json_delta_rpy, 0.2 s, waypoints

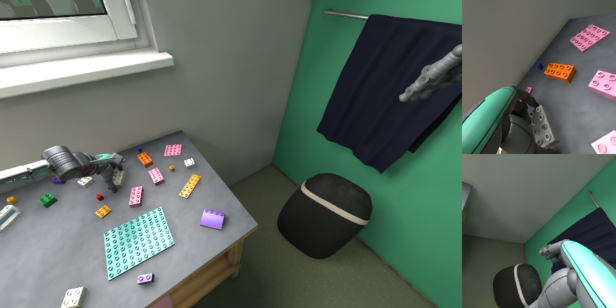R 395 -339 377, 0 0 -100, 100 0 0, 96, tips 15 -12 123, 21 106 124, 4 106 125, -13 107 122, -28 104 102. L 593 355 14, 0 0 -100, -99 -14 0, 51, tips 15 -1 125, 15 -91 126, 6 -44 74, -10 -40 67, -22 -39 60. Base. Head -4 32. Camera 183 -7 516, 71 -6 -70, -7 -100 2

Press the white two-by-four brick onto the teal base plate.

{"right": {"position": {"x": 1.1, "y": 0.5, "z": -0.6}, "rotation": {"roll": 0.0, "pitch": 0.1, "yaw": 0.0}}, "left": {"position": {"x": -1.0, "y": 0.1, "z": -3.8}, "rotation": {"roll": 0.0, "pitch": 0.4, "yaw": 0.0}, "thumb": {"thumb_x": 0.4, "thumb_y": -0.3, "thumb_z": -0.4}, "index": {"index_x": -0.1, "index_y": -1.7, "index_z": 0.0}, "middle": {"middle_x": 0.7, "middle_y": 0.0, "middle_z": 0.1}, "ring": {"ring_x": 0.0, "ring_y": -0.1, "ring_z": 0.1}, "little": {"little_x": 0.2, "little_y": 0.1, "little_z": -0.1}}, "base": {"forward": 0.0, "left": -0.1, "turn_left": 0.0}}
